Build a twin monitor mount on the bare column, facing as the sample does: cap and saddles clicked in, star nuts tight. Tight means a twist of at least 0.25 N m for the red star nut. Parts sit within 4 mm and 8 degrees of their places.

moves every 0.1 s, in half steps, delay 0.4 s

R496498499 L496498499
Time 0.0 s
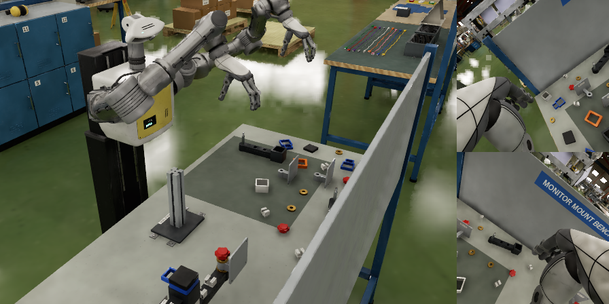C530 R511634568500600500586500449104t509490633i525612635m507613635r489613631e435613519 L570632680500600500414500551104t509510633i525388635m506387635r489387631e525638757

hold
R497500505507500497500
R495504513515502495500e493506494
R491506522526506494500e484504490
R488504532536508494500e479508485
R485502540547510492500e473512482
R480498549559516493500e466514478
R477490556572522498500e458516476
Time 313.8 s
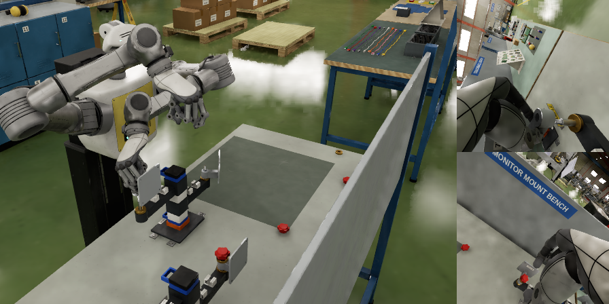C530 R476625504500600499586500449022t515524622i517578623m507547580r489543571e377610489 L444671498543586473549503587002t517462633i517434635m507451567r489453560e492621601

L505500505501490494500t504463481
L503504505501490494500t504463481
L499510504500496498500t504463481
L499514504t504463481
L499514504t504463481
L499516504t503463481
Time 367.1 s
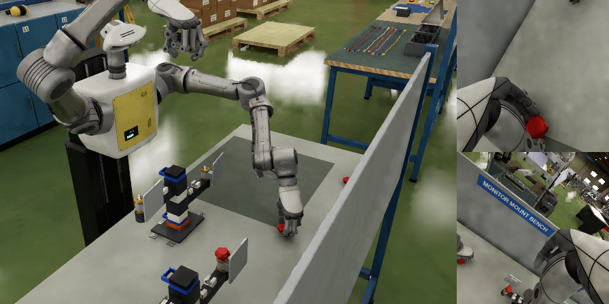C530 R475580504500600499586500449022t515524622i517578623m507547580r489543571e391590502 L549731531495599516472483594033t515473634i525424635m507425635r489457569e524652629

Lt502475492r500500497
Lt502475492r500499497
L497494503t502475492r500499497
L490476508t502476492m500513495
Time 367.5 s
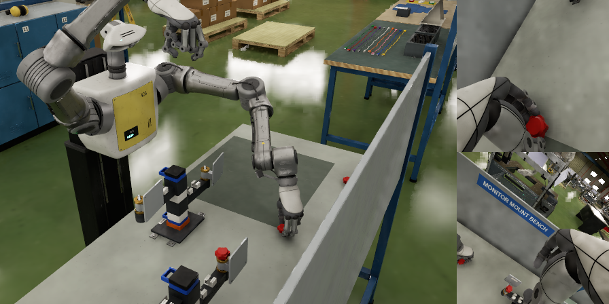C530 R475580504500600499586500449022t515524622i517578623m507547580r489543571e391590502 L549731531495599516472483594032t515473634i526424635m506425635r489457566e524652629

L479452512t502476493r500499498
L458428521t501476493
R497496505 L441414532t501476493r500499499e510432537
L430410535t501476493r500498499e506426538
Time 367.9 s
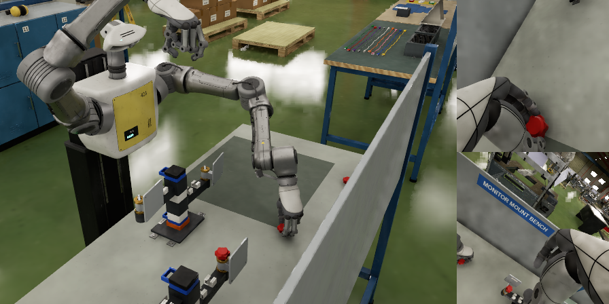C530 R476580504500600499586500449022t515524622i517578623m507547580r489543571e391590502 L549729531495599516471483594031t515472634i526424636m506425635r489456562e524651630

L426412536t501476493e502432537
L425416538t501475493e498436534
L425420538t501475493
L428424535t501475493
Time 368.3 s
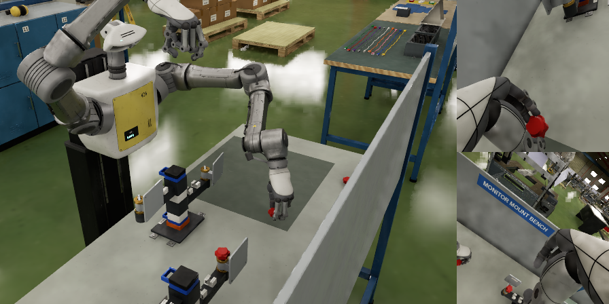C530 R475580504500600499586500449022t515524622i517578623m507547580r489543571e391590502 L537712536496599516471484594032t515473634i526424636m507425635r489454561e526636639

L435432532t501475492
L447444527t501475492
L461458520t501475492
L479476512t501475493
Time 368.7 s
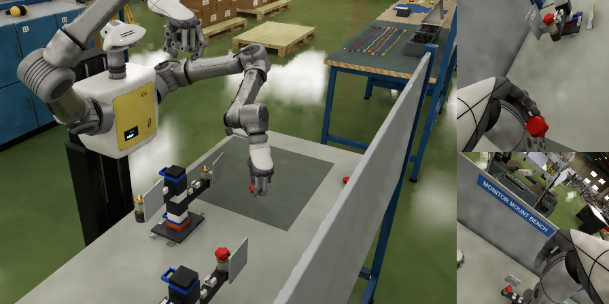C530 R475580504500600499586500449022t515524622i517578623m507547580r489543571e391590502 L523697543496599515471484594032t515473634i526425636m507425635r489453560e526625646

L492490506t501476493
Lt501476493
Lt501475492
Lt501475492
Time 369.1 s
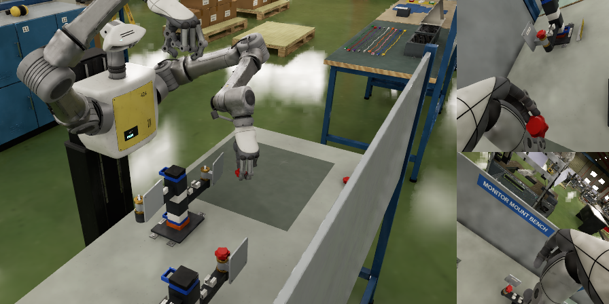C530 R475580504500600499586500449022t515524622i517578623m507547580r489543571e391590502 L513686547496599516471484594031t515473634i526424636m507425635r489453560e524617650

Lt501475492
Lt501476493 B500498500
Lt501476493 B500490500
Lt501476493 B500479500
Lt501476492i498514496 B501468500
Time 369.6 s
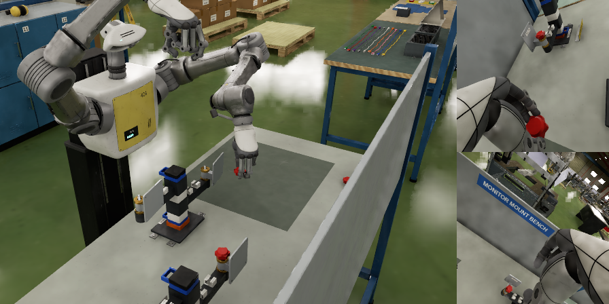C530 R475580504500600499586500449022t515524622i517578623m507547580r489543571e391590502 L513686548495599516472483594032t515473634i526424636m507425635r489453560e524616651

Lt501476492 B501458500
Lt501476493 B501449500
Lt501475493m500512496 B501443500
Lt501475493 B502439500
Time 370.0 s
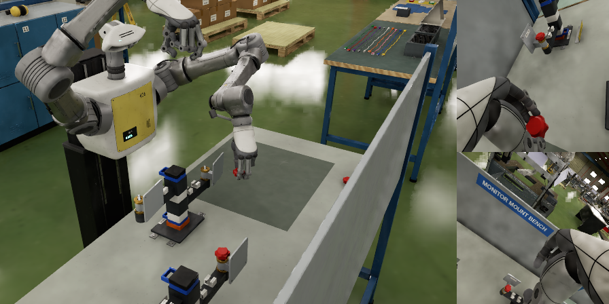C530 R474579502500600499586500449022t515524622i517578623m507547580r489543571e389590498 L511686545495599516472483594032t515473634i526424636m507425635r489453560e522616647

Lt501475493 B502437500
Lt501475493i498513497 B501438500
Lt501475493 B501440500
Lt501475493 B501444499
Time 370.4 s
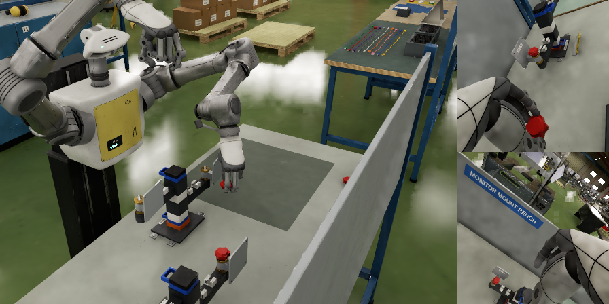C530 R463580482500600499586500449022t515524622i517578623m507547580r489543571e379590479 L500686525495599516472483594032t515473634i526425635m507426635r489453560e512616628

Lt501475493 B501451499
Lt501475493 B501460500
Lt501475493 B501469500
Lt501475492 B500480500
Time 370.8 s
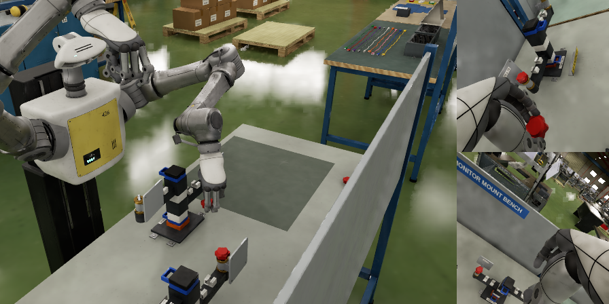C530 R449580457500600500586500449022t515524622i517578623m507547580r489543571e365590455 L487686501495599516471483594032t515473634i526425635m507426635r489453560e498616604

Lt501475492 B500491500
Lt501475492
Lt501475492
Lt501476493i498514496
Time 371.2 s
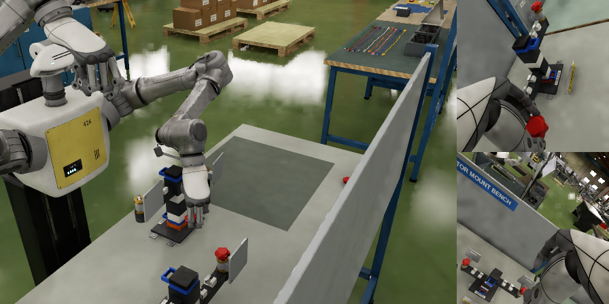C530 R440580441500600500586500449022t515524622i517578623m507547580r489543571e356590440 L477686485495599517472483594032t515473634i526425635m507425635r489453560e489616589

Lt500476493
Lt500476493
Lt500476493
Lt500475493
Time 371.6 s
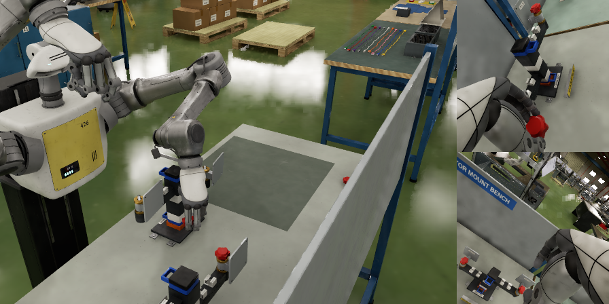C530 R440579441500600499586500449022t515524622i517578623m507547580r489543571e355590438 L477686484495599516472483594032t515473634i526424636m507425635r489453560e488616587

Lt500475493
Lt500475493
L498496501t500475493
L487476501500506500500t500475493
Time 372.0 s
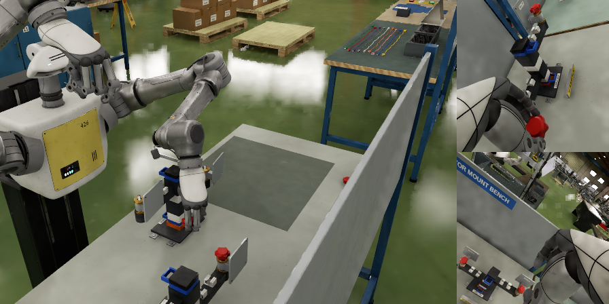C530 R439580439500600499586500449022t515524622i517578623m507547580r489543571e355590437 L476686483495599516472483594032t515473634i525425635m507425635r489453560e488616586

L474452504500512500500t500475493
L460430515502522500500t500475493
L445418526502532500500t500475493
L436418530500540500500t500475493
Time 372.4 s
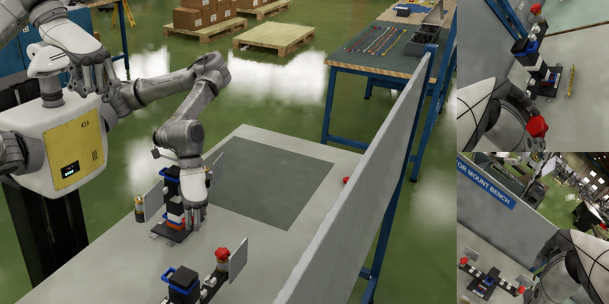C530 R439580440500600499586500449022t515524622i517578623m507547580r489543571e355590437 L476685483495599516472483594032t515473634i525425635m507426635r489453560e488616586

L433424534500542500500t500475493e488472516
L430432535501544502500t500475493e489476512
L426444536501546502500t500475493e495486505
L424468538502548500500t500475493e500498500
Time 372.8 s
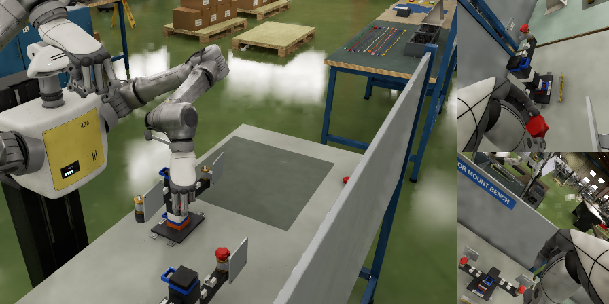C530 R439580440500600499586500449022t515524622i517578623m507547580r489543571e355590437 L467670486499598517491483598032t515473634i525425635m507426635r489453560e485609590

L424494538502548500500t500475493e503508495
L437530533503540503500t500475493
L456562523501526502500t500475493
L476568513501514502500t500475493
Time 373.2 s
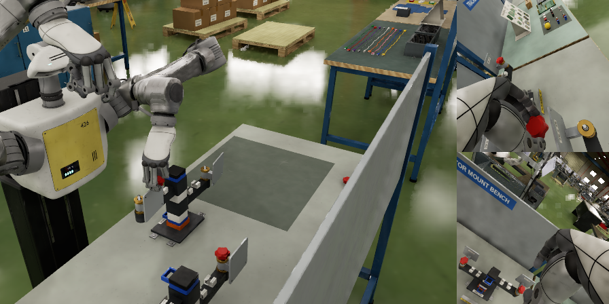C530 R439580440500600499586500449022t515524622i517578623m507547580r489543571e355590437 L453658492504598517520482596032t515473634i525425635m507426635r489453560e484605592

L490556508502506500500t500475493
L495534505500502500500t500475493
Lt500475493
Lt500475493
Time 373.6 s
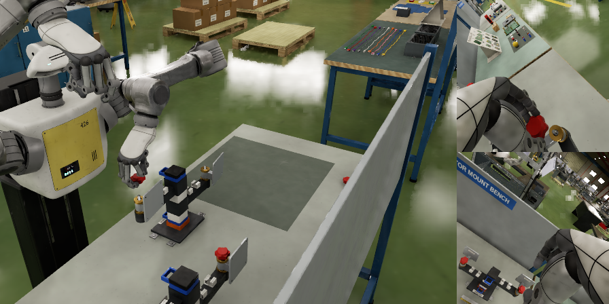C530 R439580440500600499586500449022t515524622i517578623m507547580r489543571e355590437 L440665499509598516547481586032t515473634i525425635m507426635r489453560e486610591

L499498504t500475493
Lt500475493
Lt500475493
Lt500475493
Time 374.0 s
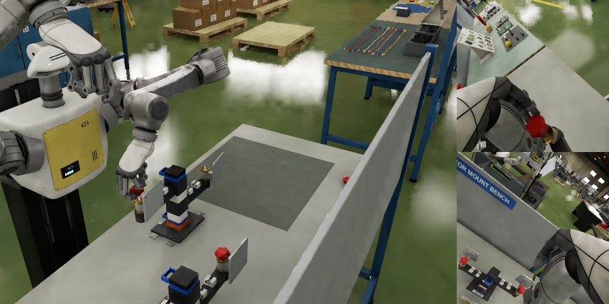C530 R439580440500600499586500449022t515524622i517578623m507547580r489543571e355590437 L439671499509598516549481585032t515473634i525425635m507426635r489453560e487612590

L501500502t500475493
Lt500475493
Lt500475493
Lt500475493
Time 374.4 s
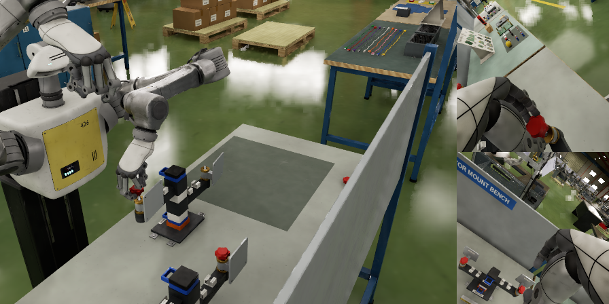C530 R439580440500600499586500449022t515524622i517578623m507547580r489543571e355590437 L439671499509598516549481585032t515473634i525425635m507426635r489453560e487612590

Lt500475493
L501498504498500501500t500475493
L503500507495500503500t500475493
L504504509495500503500t500475493
L503506507t500475493i499513497
L499508504t499475493
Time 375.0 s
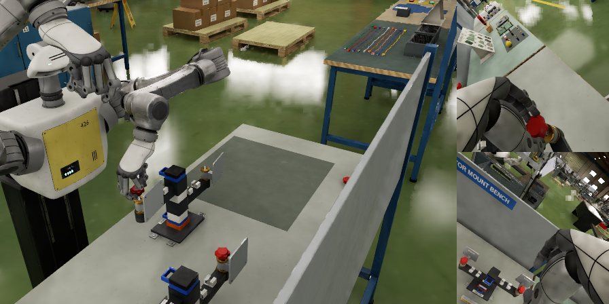C530 R439580440500600499586500449022t515524622i517578623m507547580r489543571e355590437 L440672499509598516549482585032t515473634i525425635m507426635r489453560e488613591

L497510503t499475492e502502500
L499510504t499475492e502504500
L500510502t499475492e504508501
L500508502t499475492e502508499
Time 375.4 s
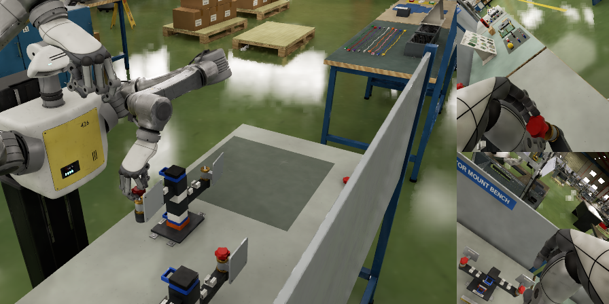C530 R439580440500600499586500449022t515524622i517578623m507547580r489543571e355590437 L440673500507599514549484586032t515473634i526425635m507426635r489453560e489614592

Lt499476492e502504500
Lt499475493
Lt499475493
Lt499475493
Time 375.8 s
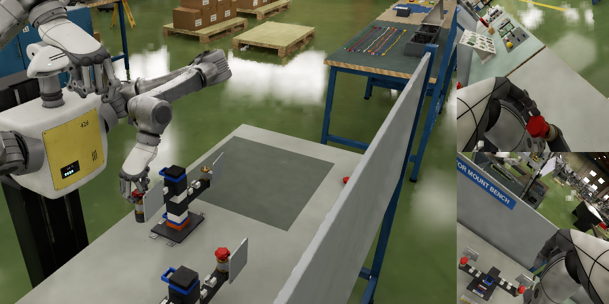C530 R439580440500600499586500449022t515524622i517578623m507547580r489543571e355590437 L440676500507599514549484586032t515473634i526425635m507426635r489453560e489615592

L499500504500516500500t500473492i497514496m500513495
L497500503500548500500t500472491
L497500503500578500500t500473491
L497500503500596500500t500472491m499513495
L497500503500604500500t500473491e499554434
L497500503502604500500t500473491
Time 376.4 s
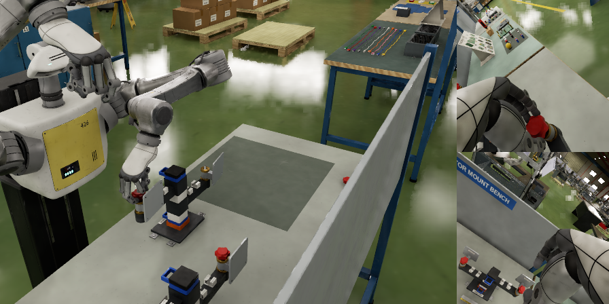C530 R439580440500600499586500449022t515524622i517578623m507547580r489543571e355590437 L440676500509599513557485581032t515473634i525425635m508426635r489453560e490618591

L499500504502604499500t500473491
L499500506500606498500t500473492i499515496e475530422
L499500506500606498500t500473492
L499500506500604498500t500473491e468506435
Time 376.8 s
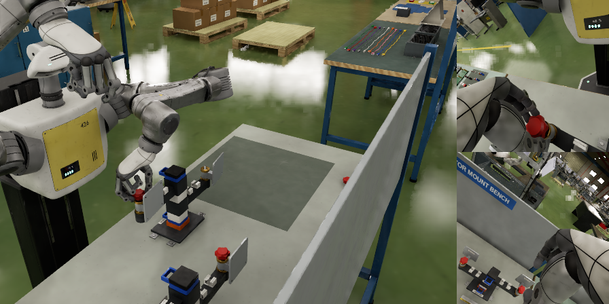C530 R439580440500600499586500449022t515524622i517578623m507547580r489543571e355590437 L440676500514599505593485532032t515473634i525425635m507426635r489453560e491627582

L501500504500604498500t500473491e460458450
L501500504501606496500t500472491e453420462
L501500504499606496500t500473491e447402473
L503500505499604496500t500472491e444400483
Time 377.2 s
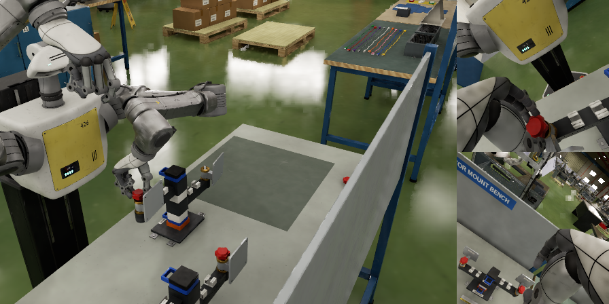C530 R439580440500600499586500449022t515524622i517578623m507547580r489543571e355590437 L439676500512599492584485448032t515473634i526425635m507426635r489453560e485634564

L503500505499604498500t500473491e455422492
L503500503499606498500t500472491e467444499
L503500503499596498500t500472491e487474503
L503500503499576498500t500472491
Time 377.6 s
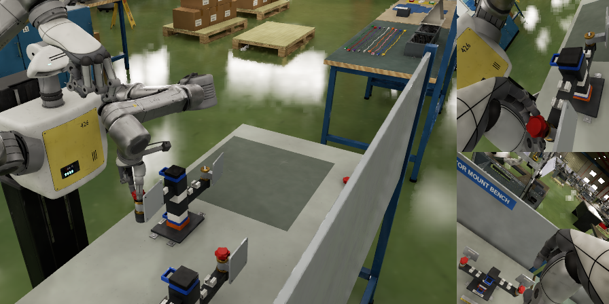C530 R439580440500600499586500449022t515524622i517578623m507547580r489543571e355590438 L439676500503599485521485403032t515473634i526425635m507426635r489453560e474615559

L501500502498552500500t500472491
L501500502498524500500t500472491
Lt500472491
Lt500472491
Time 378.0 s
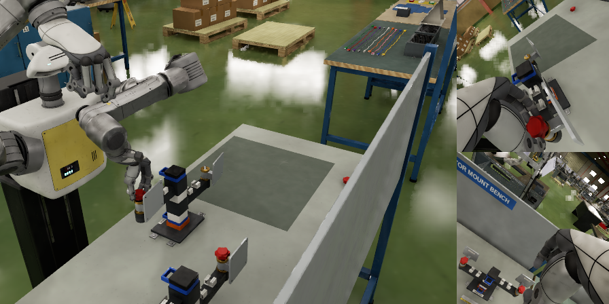C530 R439580440500600499586500449022t515524622i517578623m507547580r489543571e355590438 L439676500492599487451485414032t515474634i526425635m507426635r489453560e471608559

L500500502498500500500t500472491
Lt499484496i499508498m500507498
L503500503497498503500t500499500i500501500m500501500
Lt500501500i500499500m500499500
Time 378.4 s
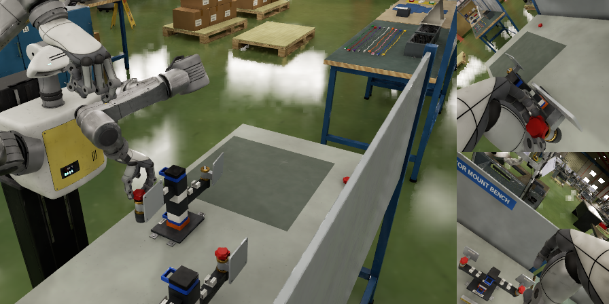C530 R439580440500600499586500449022t515524622i517578623m507547580r489543571e355590437 L440676501490599489437485424032t515474634i526425635m507426635r489453560e472609559

L501500502497496503500
L501500502496488501500t500499500i500498500m500499500
L499498504496476501500t500499500m500499500e497492503
L499498504495458503500t500503499i500496500m500495500
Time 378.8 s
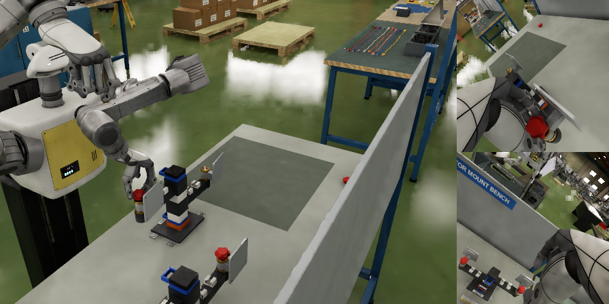C530 R439580440500600499586500449022t515524622i517578623m507547580r489543571e355590437 L440676501490599488438484423034t514476634i526425635m507426635r489453560e473609560

L499498504493436503500t499504499i500496500m500494500r500502505
L497498505493418503500t500503500m500495500r500503507e500488510
L494498507491406502500t500501500m500498500r500503507
L495498505490398500500r500501506e501480521
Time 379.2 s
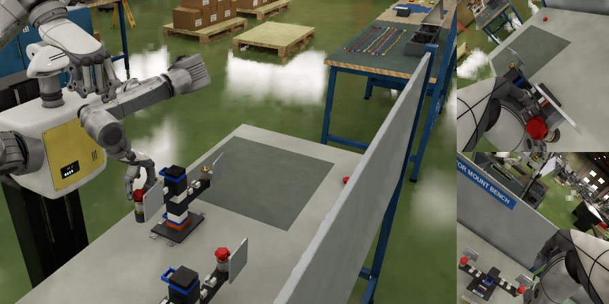C530 R439580440500600499586500449022t515524622i517578623m507547580r489543571e355590438 L440676500490598484449481416038t514478634i526423635m507424635r489453560e472608561

L495498503492396500500t500499500m500501500
L493498503494396499500e498478524
L494498501496396499500r500500501e494472525
L494498499498396500500e494470527
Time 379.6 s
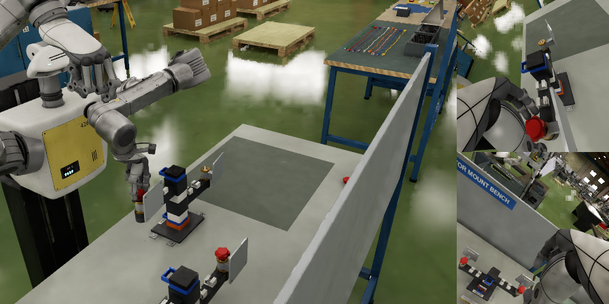C530 R439580440500600499586500449022t515524622i517578623m507547580r489543571e355590437 L440676501503597475510475404046t513481634i526419635m507418635r489456568e472604565

L496498499498396501500
L499498498500396502500
L500498498499396504500
L500498498499396506500e508486543
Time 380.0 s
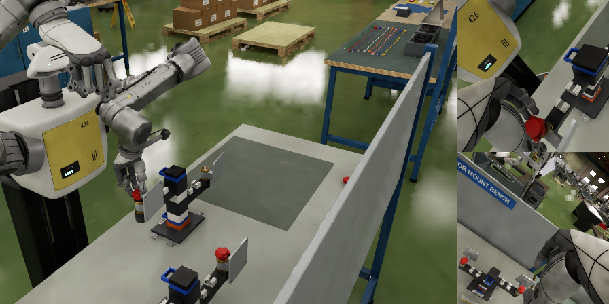C530 R439580440500600499586500449022t515524622i517578623m507547580r489543571e355590438 L440676500521596480569471433045t514480634i526419635m507419635r489456571e472600569

L502498499496396507500
L504498501494396509500
L502496500492396508500e446428539
L501496502490406506500
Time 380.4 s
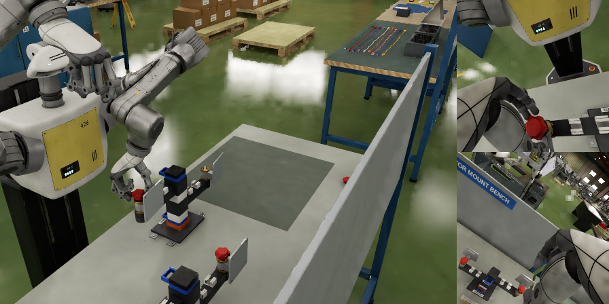C530 R439580440500600499586500449022t515524622i517578623m507547580r489543571e355590438 L440676500528596504595472512044t514480634i526419635m507419635r489456571e471593578

L501496502491424502500e425432513
L501498504494450501500
L501500504496478501500
L501500504498494500500
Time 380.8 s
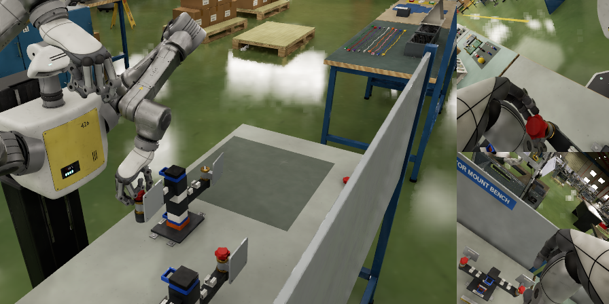C530 R439580440500600499586500449022t515524622i517578623m507547580r489543571e355590437 L440676500512598517560479577044t514480634i526419635m507419635r489456571e460579586

hold
hold
hold
hold
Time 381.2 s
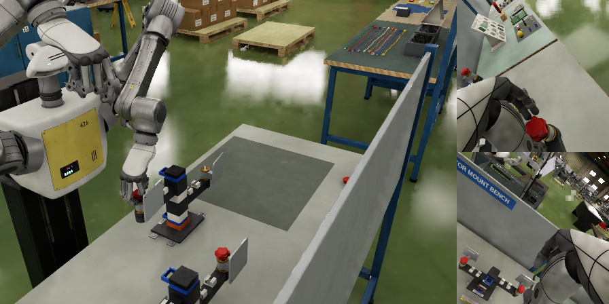C530 R439580440500600499586500449022t515524622i517578623m507547580r489543571e355590437 L440676500505598517534483593044t514480634i526419635m507419635r489456571e452573587

L497500503
L497500503
hold
hold
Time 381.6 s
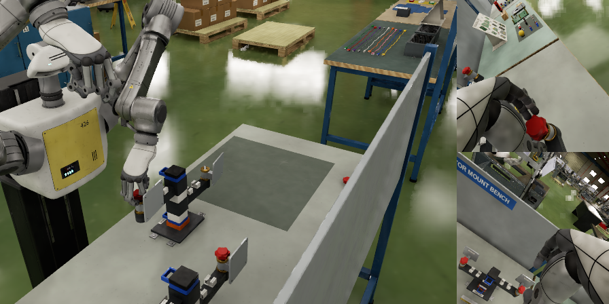C530 R439580440500600499586500449022t515524622i517578623m507547580r489543571e355590437 L440676500506598516533483593044t514480634i526419635m507419635r489456571e451572587

Lt500497500i500503500m500503500
L500498502500502500500t501496500i500504500m500505500
L500498502500504500500t501496500i500504500
L501498504500508500500t501496500i500504500m500505500
L499498504500520500500t500500501i500504500m500505500
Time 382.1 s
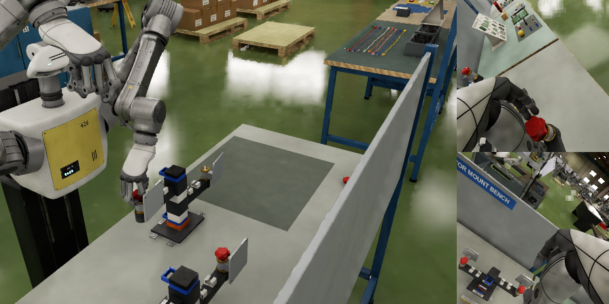C530 R439580440500600499586500449022t515524622i517578623m507547580r489543571e355590437 L440676500506598516533483593043t514479634i526420635m507420635r489456571e451572587

L497498503500536500500t500501500i499500500m499500500
L499500506500558500500t501490498i499504499m500504498r500500499e591578505
L499500506500580500500t502478495i499508498m500508497r500500497e598598492
L499500506500596502500t502474493i499512497m500512496e586606475
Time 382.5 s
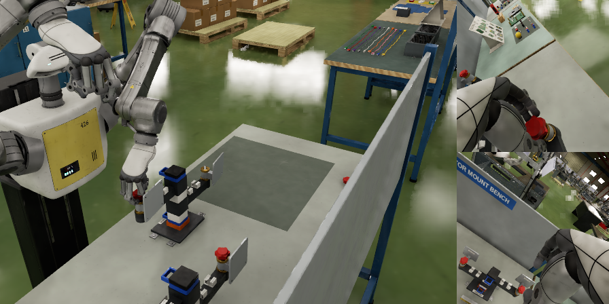C530 R439580440500600499586500449022t515524622i517578623m507547580r489543571e355590437 L440676500507598516538482591036t514476634i526424635m507424635r489456571e453573587

L497500505500604502500t502473492i498513497m499514496r500500497
L497500505502608500500t502475492m499514495r500500497e542590442
L497500505502610500500t502475492r500500497e520572433
L497500505502612500500t502475492r500500497e504558429
